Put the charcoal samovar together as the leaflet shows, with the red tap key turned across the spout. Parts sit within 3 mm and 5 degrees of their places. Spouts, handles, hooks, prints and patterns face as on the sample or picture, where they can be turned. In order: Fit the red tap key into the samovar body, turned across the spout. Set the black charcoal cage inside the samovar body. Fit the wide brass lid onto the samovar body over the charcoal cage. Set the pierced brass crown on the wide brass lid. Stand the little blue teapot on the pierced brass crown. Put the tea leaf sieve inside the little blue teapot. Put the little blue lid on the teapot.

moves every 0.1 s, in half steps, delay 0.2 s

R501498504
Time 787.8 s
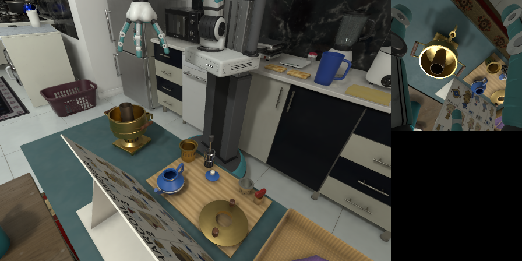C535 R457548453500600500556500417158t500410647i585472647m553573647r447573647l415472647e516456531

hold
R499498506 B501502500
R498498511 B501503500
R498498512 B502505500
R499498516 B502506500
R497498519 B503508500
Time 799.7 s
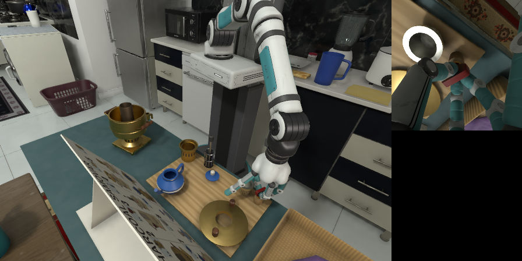C535 R559626352497600505544505411007t500489645i604466637m506510646r494510646l396466637e547505432

R483410519500514500500
R465408534500518500500
R449416547500520500500
R437430557500520500500i503499498l497499498
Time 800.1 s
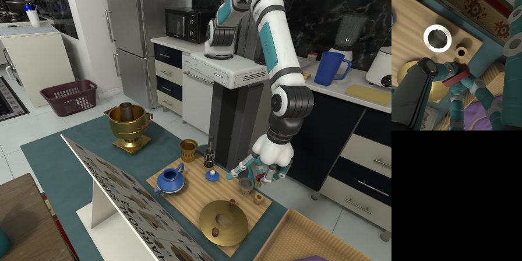C535 R555608355498600504536505407007t500489646i597468642m506510646r494510646l403468642e544492439

R432442564502520500500
R426452569502520500500
R423460572500520500500
R421468574500520500500
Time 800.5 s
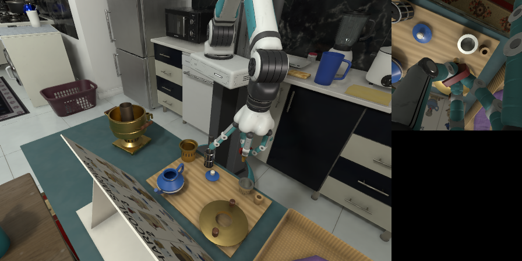C535 R540595369499600505521505402007t500489646i598468641m506510646r493510646l402468641e537477452

R419472574500520500500
R419478574502520502500
R419482576502520502500i501500499m493487491r507487491l499500499
R419486576500520500500
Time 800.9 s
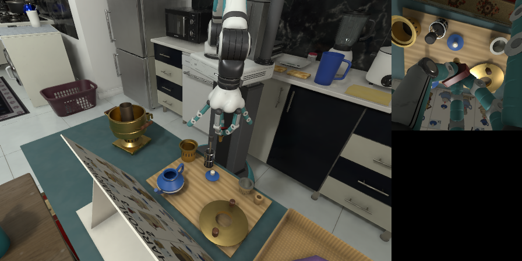C535 R522589384500600504506504400007t500489646i599468641m506510646r493510646l401468641e530467465

R417488575500520500500
R418492577502520502500
R419496576502520502500
R419500574500520500500
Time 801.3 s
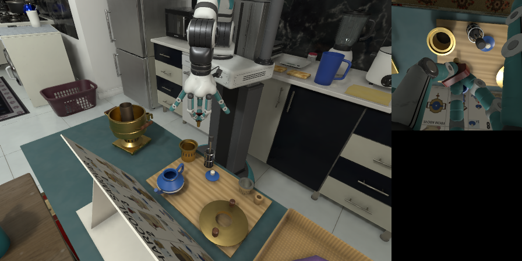C535 R504587401501600504491505401007t500489646i596469643m507509646r493509646l404469643e525462476

R417500575500520500500
R418502577500520502500
R419506576502520502500
R419510576502520502500
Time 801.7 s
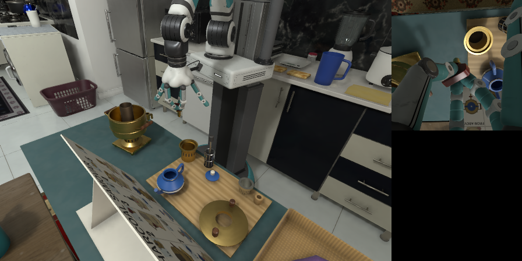C535 R487588417502600504476504403007t500489646i595469643m507509646r493509646l405469643e520459484

R419514574500520502500
R419518574500520502500
R421522574502520500500
R426526569502518500500
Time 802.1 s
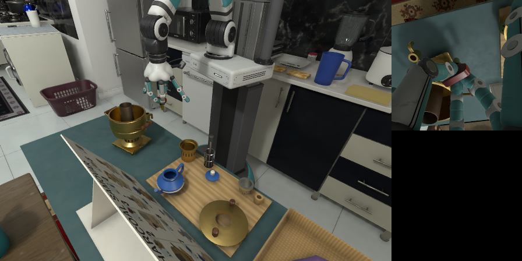C535 R471591431502600504463504407007t500489646i595469643m507509646r493509646l405469643e517459488

R435530560500516502500
R453534546500514502500
R469536532500510502500
R483530517502506502500
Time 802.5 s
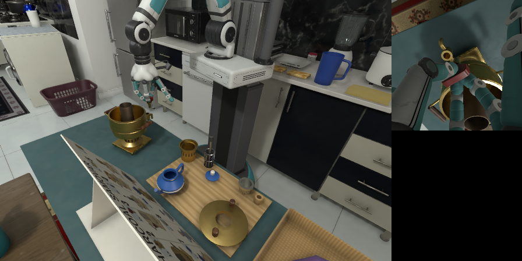C535 R455598446503600504450505414007t500489646i595469643m507509646r493509646l405469643e507462488

R493520507
R500508502t500516490m494487492r506487492
hold
hold
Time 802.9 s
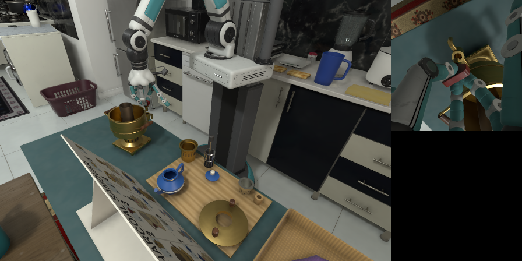C535 R453603448503600505448506415007t500489646i595469643m507509646r493509646l405469643e503464486

hold
R500504502498502500500
R500510502496502501500
R502514502
R502516502496500503500
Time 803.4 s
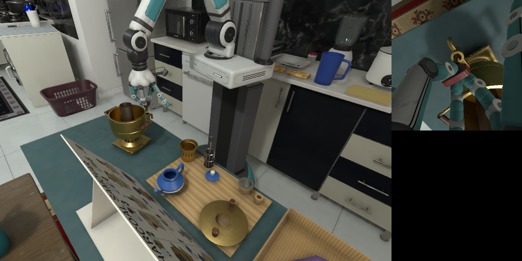C535 R453604447503600504447505415007t500489646i595469643m507509646r493509646l405469643e502464486

R503518504489500508500
R503522506480500512500
R503524506474500514500
R503522506474500516500
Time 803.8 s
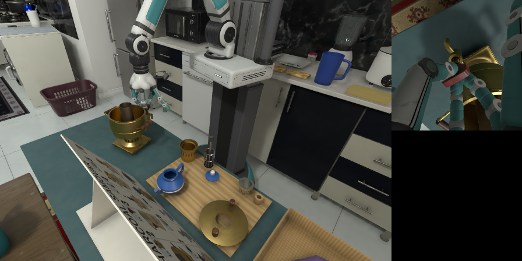C535 R453608447499600498447498415007t500489646i595469643m507509646r493509646l405469643e502464487

R501518506484500511500
R499514504
hold
hold
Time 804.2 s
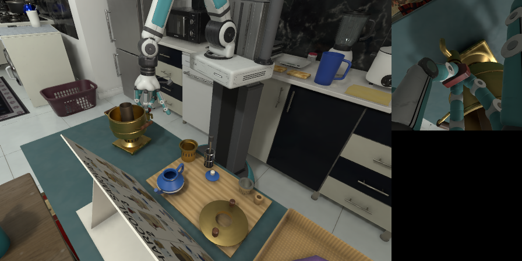C535 R453612448491598484448482417007t500489645i595469643m507510646r493510646l405469643e502463488

Rt500514492m494485491r506486491
hold
Rt500511494i503499498m496489493r505489493l497499498
Rt500504498i501500499m498496498r502496498l499500499
R500506502t500499500i501500500m500501500r500501500l499500500
hold
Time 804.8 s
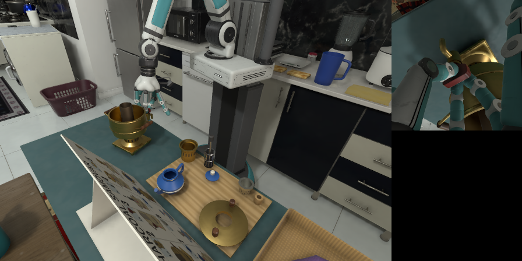C535 R453612448490598484448481417008t500490645i595469643m507510647r493510647l405469643e502463488

Rt500499500i502499499m501500500r499500500l498499499
Rt500499499m501500499
Rt500498500i503499498m502501499r498501499l497499498
Rt500498500
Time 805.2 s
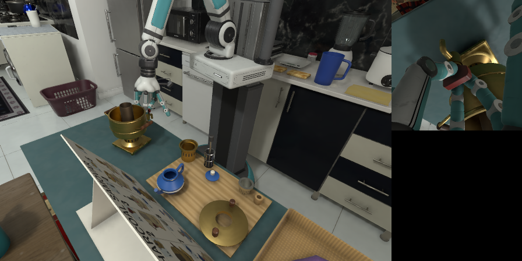C535 R453613448491598484448481417012t500487645i596469643m508512647r492512647l404469643e501464488

R500496502
R500488502
R502478502i507498495l493498495
R504460501t500499501i512496491l488496491
R507446495500498500500t500496501i510497492m502502500r498502500l490497492
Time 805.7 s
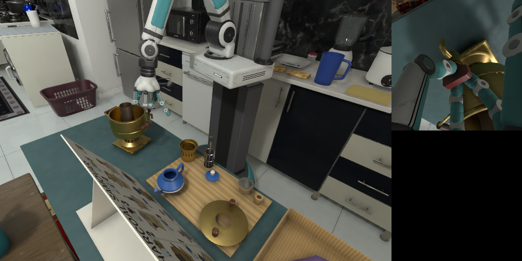C535 R453612448491598484448481417015t500486645i596469642m509513646r491513646l404469642e503463489

R525440482502496500500t500493501i506498495m504505500r496505500l493498495
R547442464504494499500t500492501i508497493m505506501r495506501l492497493
R563452451506494497500i509497492l491497492
R572462443506494497500t500497500l493498494
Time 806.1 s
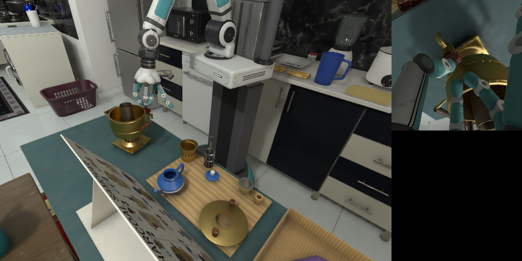C535 R457600444491598485449482416023t500481646i603467638m511516646r489516646l396466637e513458494

R575470441506494497500i504499496l496499496
R577474440504494497500i504499496m500501500r500501500
R577480438504494497500l498499498
R579484438505492495500l497499497
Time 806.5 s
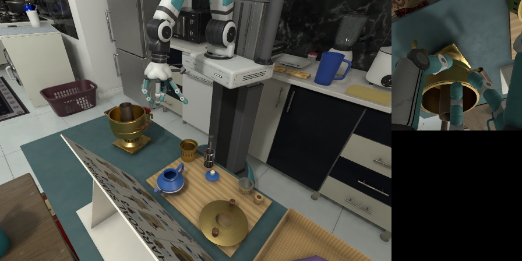C535 R473593432493599489453487413032t500477647i609465632m514519647r486519647l389464631e521457494

R579490438505492495500
R579492440503494495500l498499498
R579496438503494495500
R579500438503492495500
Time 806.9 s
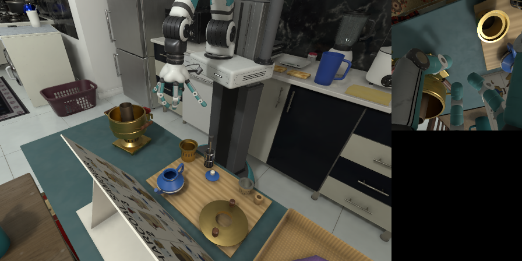C535 R490590418495600493457491410032t500476647i610465632m514520647r486519647l388464630e525457489

R579506438505492495500
R577510440506494497500
R572516445504494497500
R563522453501494496500
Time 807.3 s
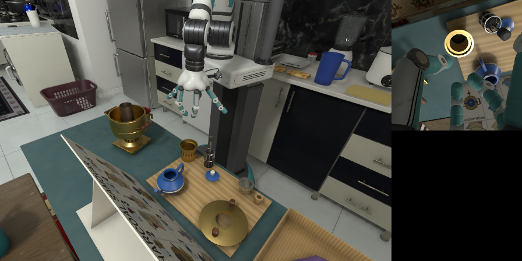C535 R507590404498600497462496408032t500476647i610465632m514520647r486520647l387463629e527461479

R547528466501496496500
R531530477502496498500
R514526489
R506518497
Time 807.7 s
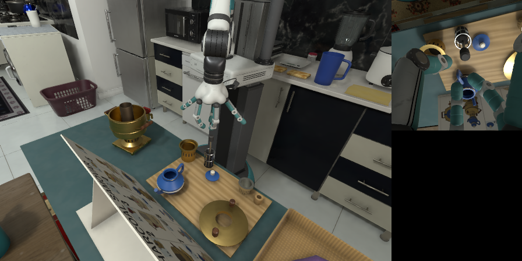C535 R520596394499600500465499406032t500476647i610465632m514520647r486520647l387463629e529465469

R500506502500500498500
R500500502
hold
hold
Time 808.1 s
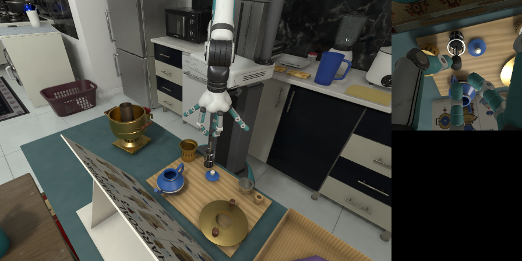C535 R521599393500600500466500406032t500476647i610465632m514520647r486520647l387463629e529466467

R501504504
R501512504
R500522502
R498528502
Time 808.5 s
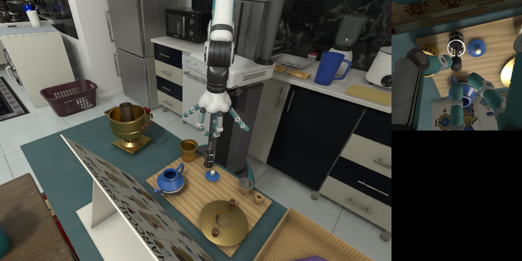C535 R521601393500600500466500406032t500476647i610465632m514520647r486520647l387463629e529467466

R498524502
R500518502t500502500i503499497m499498500r501498500
R500512502t500505500m497495500r503495500
R501508504t500508500m495493500r505493500
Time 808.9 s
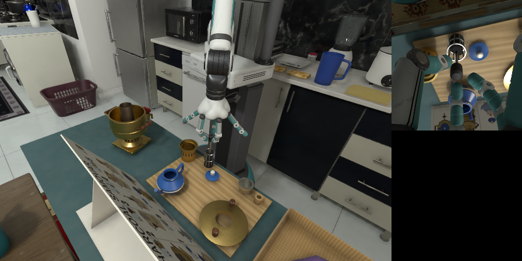C535 R521606393500600500466500406032t500477647i610465632m514519647r486519647l387463629e529469462

R500504502t500510500m493491500r507491500
R500500502t500503498i502499498m498497498r502497498l501500501
Rt500506496i500499499m496494496r504494496l503501502
Rt500511493i497500502m494492494r506491493l506502505
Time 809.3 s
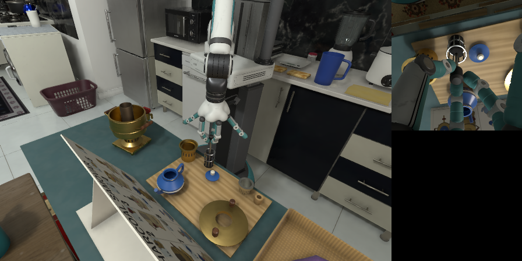C535 R521608393500600500466500406016t500485647i610465632m509512648r491513648l387463629e529470462

Rt500513493i495502504r507491494l506502505
R500490502t500508496i495502504m496495497r504494496l506502505
R500482502t500507497i497501502l506502505
R499466504i499500501l506502505
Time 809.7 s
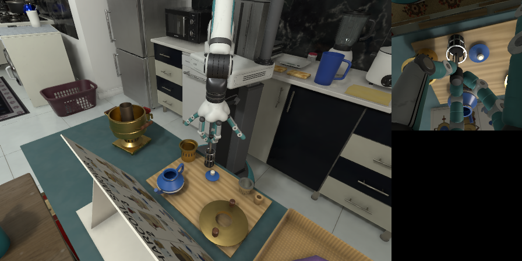C535 R521607393500600500466500406014t500486645i602467639m509512646r491512646l393465634e529469462

R495448505l506502504
R483426509500502500500t500508495i501500499r505493496l506502504
R468414515500504500500t500509495m495493496l506502504
R453410522500506500500t500511494m494492495r506491495l506502504
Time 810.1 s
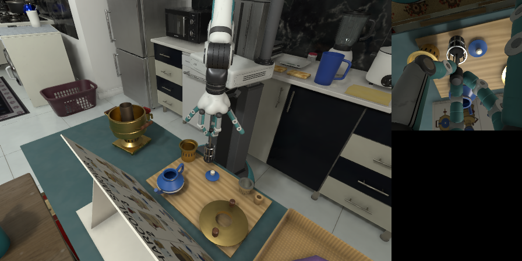C535 R519597394500600500465500406014t500486646i599468641m509512646r491512646l401468640e529465469

R441412524500506500500t500511494r507491494
R434418527500504502500
R428424530500504502500l501500500
R422430531502504500500
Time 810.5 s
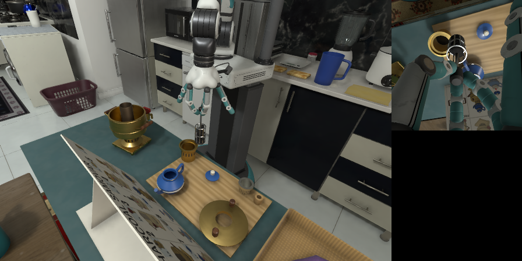C535 R507578398500600499462499408013t500486646i595469643m508512646r491512646l406470644e527459482

R418436534502504500500
R415440535500506502500l502501501
R415444535500506502500
R411448537500504500500
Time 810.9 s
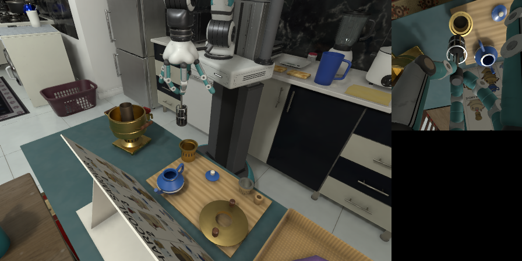C535 R489564405500600500459500409013t500486646i595469643m508512646r491512646l407470643e525457490

R409454538500504500500
R407458538500504502500l502501501
R405462538502504502500
R403470541502506502500
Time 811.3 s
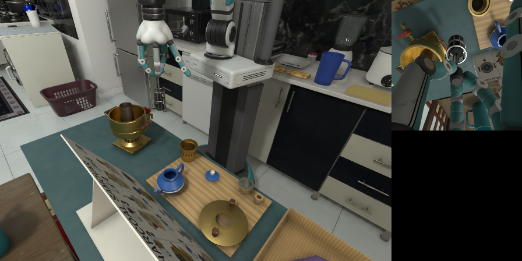C535 R469554413500600499456500410013t500486646i595469643m508512646r491512646l409471645e522457493

R403480541500506502500
R409494540
R417510536500504500500
R440526526
